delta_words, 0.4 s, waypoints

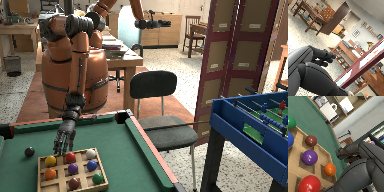R -258 548 753, -2 89 -46, -3 -46 -89, 81, tips 12 -10 103, 18 89 104, 3 89 106, -11 90 102. L 189 194 1815, 99 -2 -17, -17 -8 -98, 81, tips 13 10 103, 18 -89 104, 3 -89 105, -11 -90 102. Camera 1359, 2 39 92, 100 -5 0

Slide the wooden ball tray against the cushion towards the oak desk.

R right 2 down 26 away 2t501500500i500500500m500500500r500501500 L right 0
